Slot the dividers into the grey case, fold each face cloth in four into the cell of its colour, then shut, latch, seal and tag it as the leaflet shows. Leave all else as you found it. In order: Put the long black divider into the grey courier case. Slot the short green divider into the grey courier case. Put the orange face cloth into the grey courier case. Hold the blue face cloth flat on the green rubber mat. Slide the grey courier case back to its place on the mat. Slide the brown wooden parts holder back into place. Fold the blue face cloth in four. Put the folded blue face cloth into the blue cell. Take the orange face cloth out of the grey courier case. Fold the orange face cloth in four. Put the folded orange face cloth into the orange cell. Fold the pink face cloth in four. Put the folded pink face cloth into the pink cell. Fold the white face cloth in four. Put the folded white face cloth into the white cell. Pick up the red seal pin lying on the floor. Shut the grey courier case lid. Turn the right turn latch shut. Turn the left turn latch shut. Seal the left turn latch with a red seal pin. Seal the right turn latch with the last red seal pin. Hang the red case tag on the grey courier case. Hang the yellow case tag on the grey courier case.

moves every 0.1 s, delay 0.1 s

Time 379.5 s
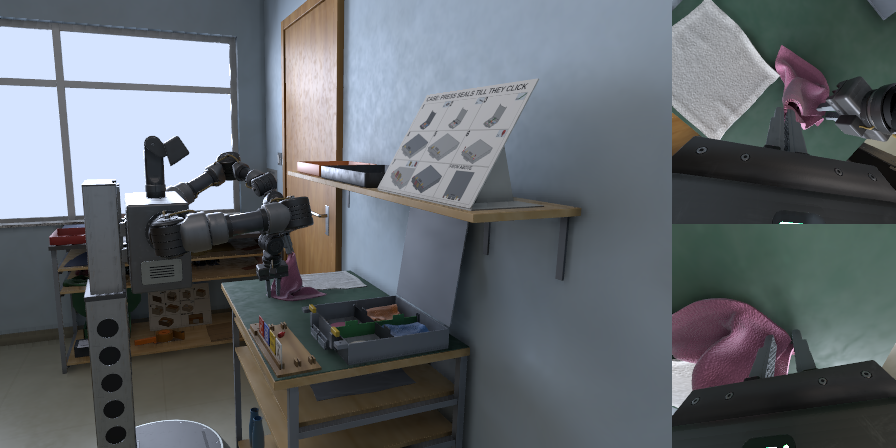C510 R441647695500598521408508462024e469557631 L455612722533591476440501420003e386529775

R502502501
R502502501499500501497
hold
R501502501500500500497
hold
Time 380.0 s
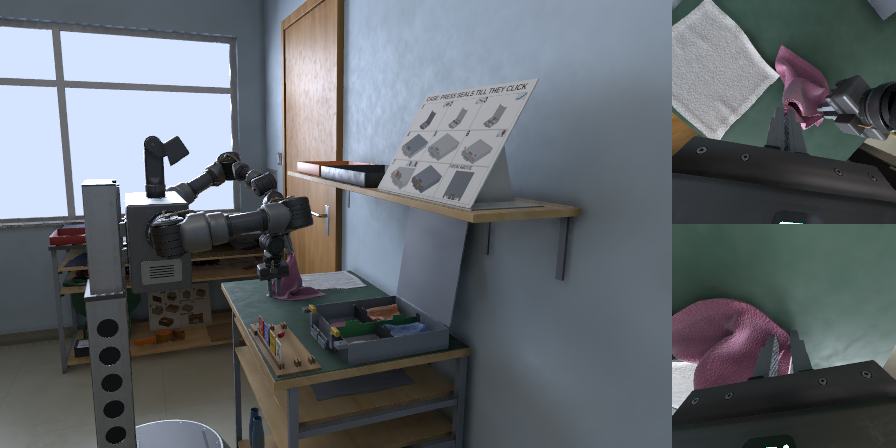C510 R441647696499598520408507462015e469557631 L455612722533591476440501420003e386529775

R502501501500500500497
hold
R501501501500500501497
R501501501
R501501501500499500497
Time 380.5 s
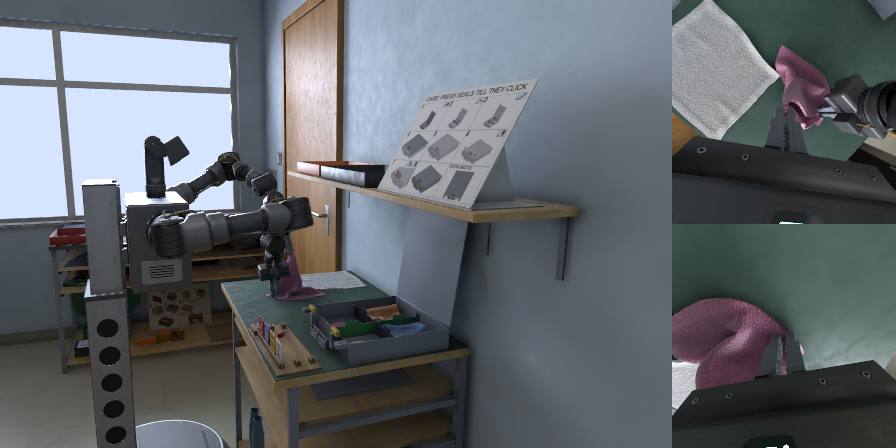C510 R442647696499598520408507462008e469558631 L455612722533591476440501420003e386529775

R502501501
R502502501
hold
R502502501
hold
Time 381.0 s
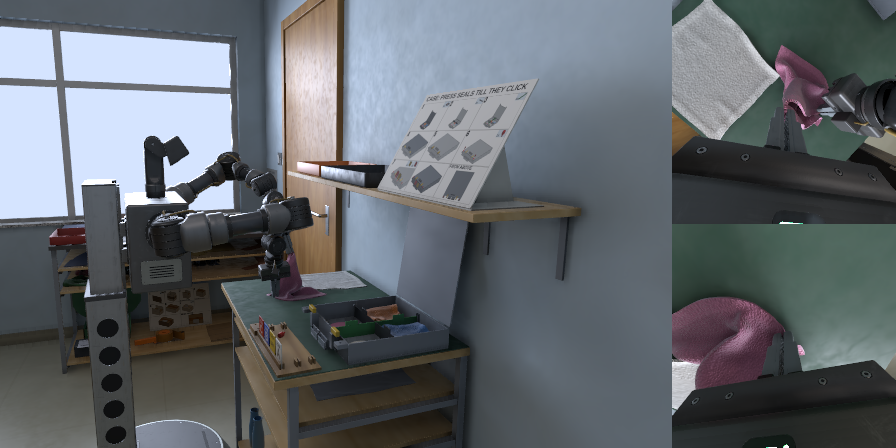C510 R442647696499598520408507461003e469558631 L455611722533591476440501420003e386529775

hold
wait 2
R501499500 L500500500500501500500
R501495499 L499499500
R502489497500501500500 L498498500500502501500
R501483496 L496496500501502501500
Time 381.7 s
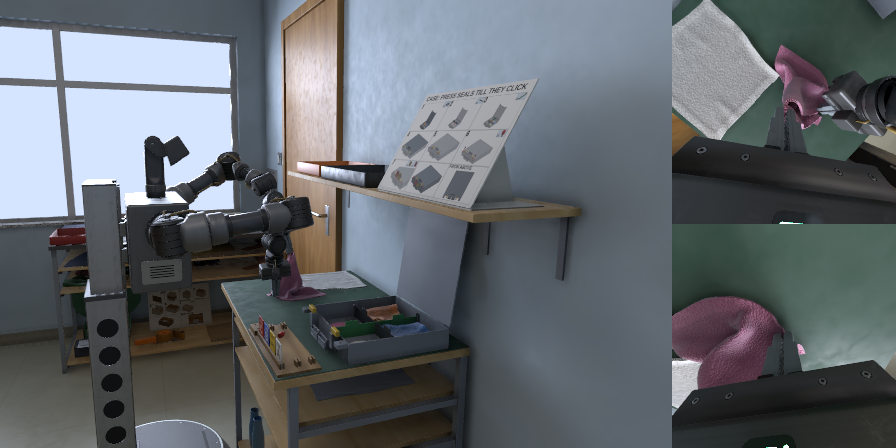C510 R443646696499598520408507461003e469557631 L455611722533591476439501420003e385529775

R502478494 L494494501502503501500
R502476492 L492492501503504501500
R502474491 L490491501503505502500
R503475490500500499500 L489490501503506502500
R503475489 L489488501503506502500
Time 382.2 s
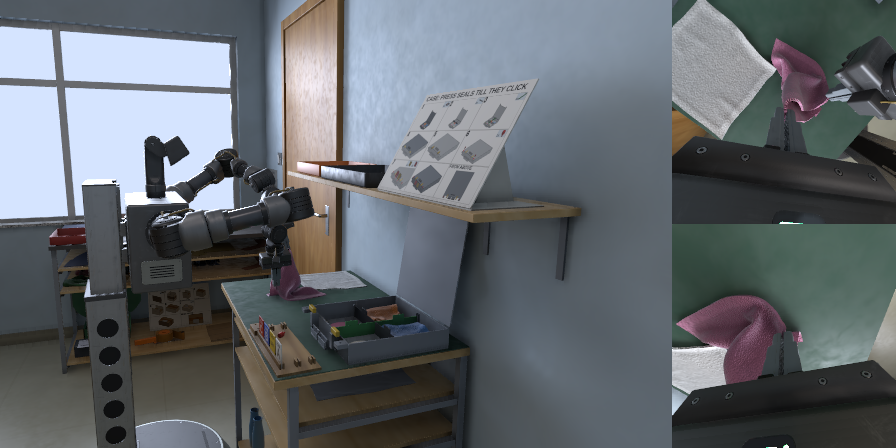C510 R444634692499598520408507462003e470550626 L451608722529593478434502425003e384525775

R503475490501500500500 L488488502503506502500
R504475489e500480483 L488487501503506502500
R504475489 L488488501503506502500
R504476489 L488487502503506502500
R503476489500500500500 L488488502503506502500
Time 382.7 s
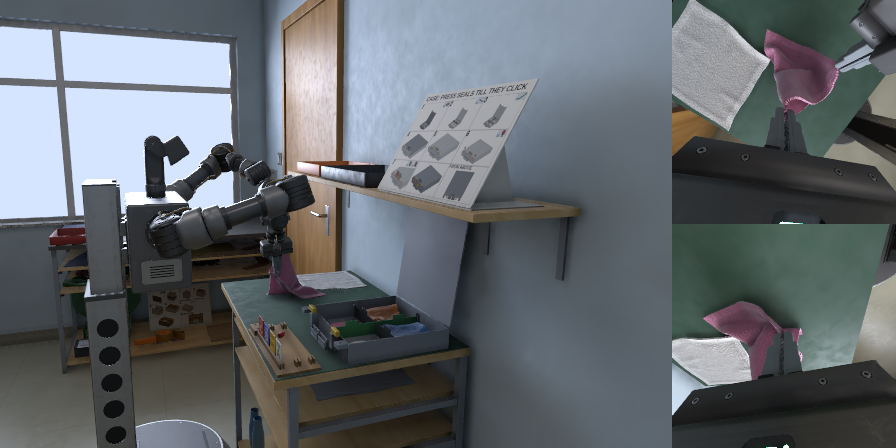C510 R446621687499598522408508462003e470540618 L445601723523595480426504433003e380519773

R503475489501500499500 L488487502503506502500
R503474489 L488488502503506502500
R503475490 L488487501504506502500
R502475491 L488488501504506502500
R501474492501500501500 L487487501504507501500
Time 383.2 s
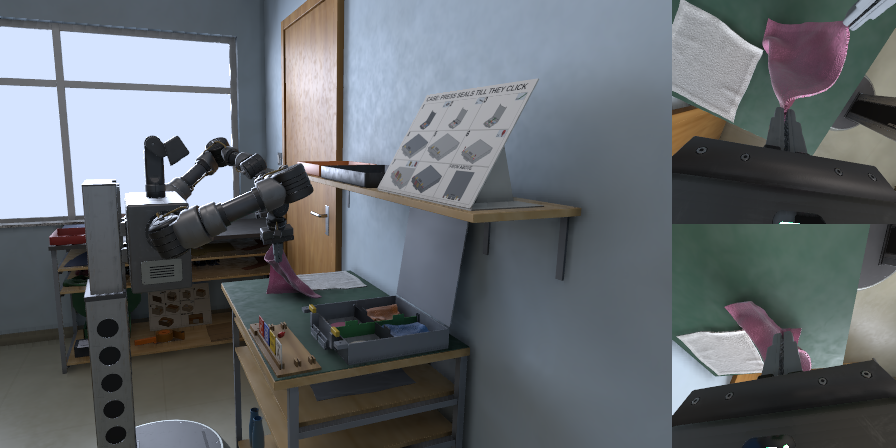C510 R448608681500597523408509462003e469532610 L439595724518597483419505441003e376514772

R500473494 L487487501504507501500
R499473494e493481487 L488487501504506501500
R499473494501500500500e489476487 L488487500504506502500
R499473495e487475486 L487487500504507502500
R499474495501500501500e488479487 L487488500505507501500
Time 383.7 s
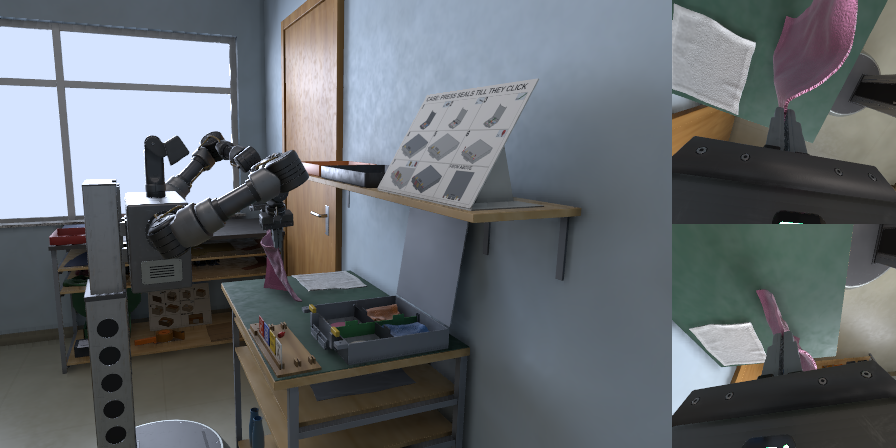C510 R448594678500597524408509462003e465522603 L432588724514598488413507452003e372508769

R499476495501500501500 L489489500504506501500
R500480496 L491490500503505501500
R500486497 L494493500502503501500
R500492498 L496496500502502500500
L498498500501501500500
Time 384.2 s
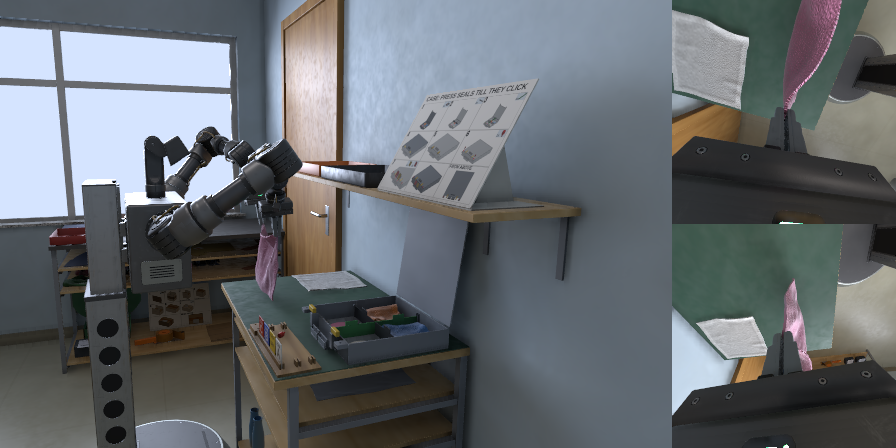C510 R448584676499597525408509462003e461515597 L427583724512599493409508460003e368503766

R500499500
hold
hold
hold
L500500500
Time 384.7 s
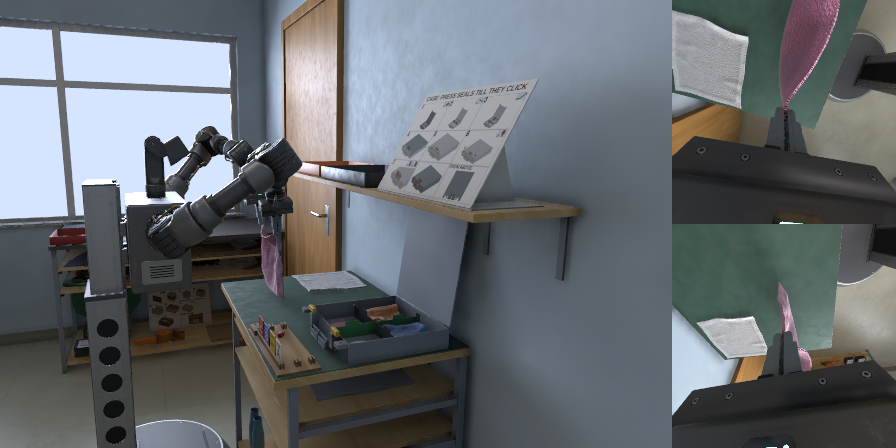C510 R448583676499597525408509462003e461514597 L427583724512599493408508461003e368503766

hold
hold
hold
hold
hold
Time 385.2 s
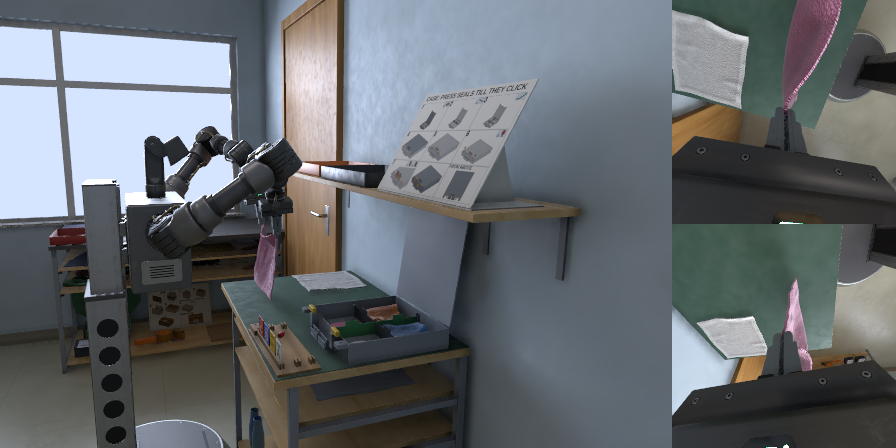C510 R448583676499597525408509462003e461514597 L427583724512599493408509461003e368503766

L500500500
hold
hold
hold
hold
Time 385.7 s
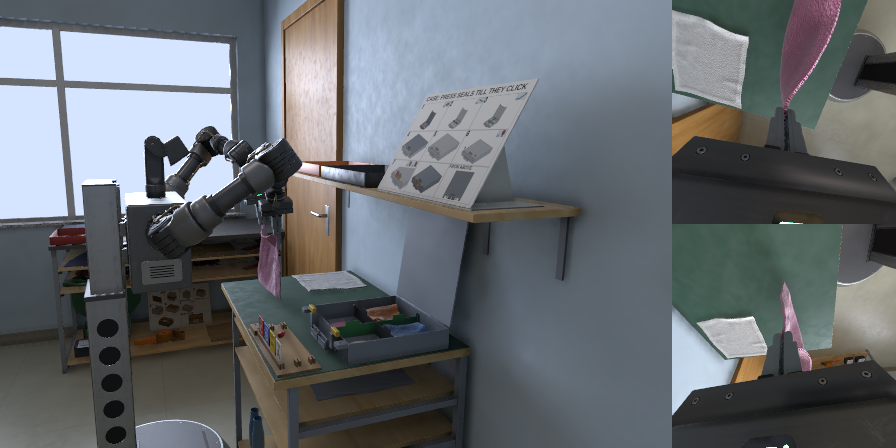C510 R448583676499597525408509462003e461514597 L427583724512599493408509461003e368503766

hold
hold
hold
hold
hold
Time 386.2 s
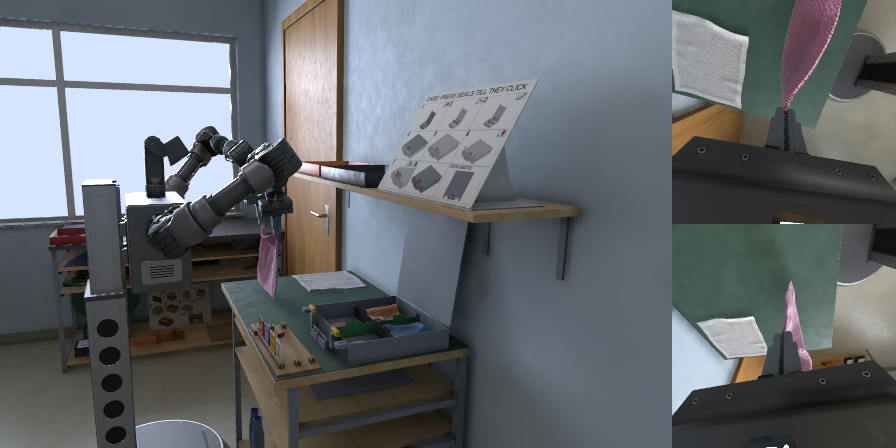C510 R448583676499597525408509462003e461514597 L427583724512599493408509461003e368503766

hold
hold
hold
hold
hold
